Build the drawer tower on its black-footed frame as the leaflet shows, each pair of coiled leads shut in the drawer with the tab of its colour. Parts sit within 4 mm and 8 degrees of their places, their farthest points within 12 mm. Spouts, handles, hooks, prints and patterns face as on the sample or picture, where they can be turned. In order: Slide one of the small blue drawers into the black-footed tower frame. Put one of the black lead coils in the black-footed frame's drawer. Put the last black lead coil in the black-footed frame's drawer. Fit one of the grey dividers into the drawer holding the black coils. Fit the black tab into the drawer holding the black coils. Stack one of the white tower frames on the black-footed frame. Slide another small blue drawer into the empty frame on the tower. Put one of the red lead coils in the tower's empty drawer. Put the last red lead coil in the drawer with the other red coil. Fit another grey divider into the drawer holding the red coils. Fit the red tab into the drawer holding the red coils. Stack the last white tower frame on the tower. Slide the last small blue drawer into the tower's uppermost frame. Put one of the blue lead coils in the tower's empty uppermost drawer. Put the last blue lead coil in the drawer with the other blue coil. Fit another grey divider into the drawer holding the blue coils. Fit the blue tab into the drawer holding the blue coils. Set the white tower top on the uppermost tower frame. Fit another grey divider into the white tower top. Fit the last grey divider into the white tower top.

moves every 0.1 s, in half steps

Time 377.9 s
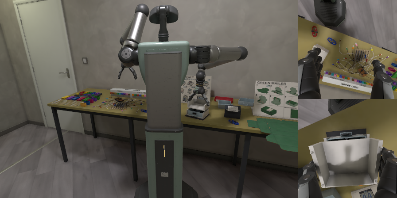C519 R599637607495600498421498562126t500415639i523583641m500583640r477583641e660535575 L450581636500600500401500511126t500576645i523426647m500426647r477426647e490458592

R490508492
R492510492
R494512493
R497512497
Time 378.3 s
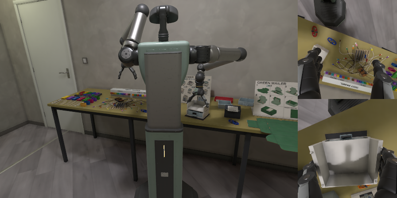C519 R598639606495600498421498562126t500415639i523583641m500583640r477583641e659537576 L450581636500600500401500511126t500576645i523426647m500426647r477426647e490458592

R498512499
R501514498e495504507
R501510498e498500504
R501506498e499500502
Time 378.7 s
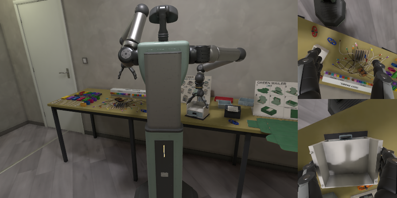C519 R597641606496600498421498561126t500415639i523583641m500583640r477583641e659537577 L450581635500600500401500511126t500576645i523426647m500426647r477426647e490457592

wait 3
Rt500514506i500491504m500495502r500490504
R501504498t500501500i500500501m500500501r500500501
R501502498t500499500i500501500m500501500r500501500
R501498498i500500499m500501500r500501500
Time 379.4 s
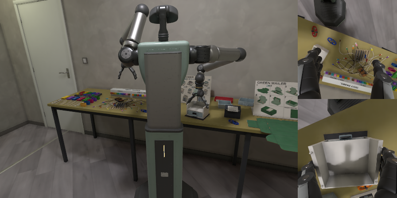C519 R597641606495600498421497562126t500413638i523585640m500585640r477586640e659537577 L450582636500600500401500511126t500576645i523426647m500426647r477426647e490458592

Rt500499500i500500499m500500499r500499499
R501498498m500501499r500500499
Rt500498498i500503498m500503497r500502498
R501496498t500498498i500503498m500503497r500503498
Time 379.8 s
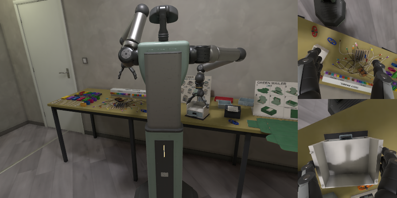C519 R598641606496600498421498562126t500412637i523587639m500587638r477587638e659537577 L450581636500600500401500511126t500576645i523426647m500426647r477426647e490457592

R499482497m500502498
R497466497m500501500
R490450487t500499499i500501499r500501499
R481442477t500499499i500501499r500501499
